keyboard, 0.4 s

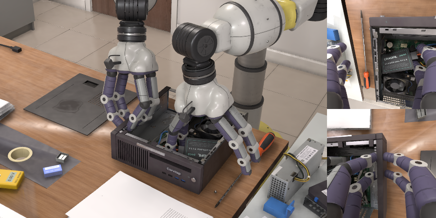R -79 850 1223, -1 93 -37, -84 20 51, 10, tips 29 -20 235, 29 15 232, -29 19 232, -29 -7 232. L 154 866 1096, 20 98 -6, -83 20 52, 202, tips 30 116 235, 29 -115 234, -29 -116 235, -29 111 236. Camera 930, 1 55 84, 100 -2 0

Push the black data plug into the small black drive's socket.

R> x10 L> d2 r3 w12 k1 q7 l1 x1 ring 0 4 -1
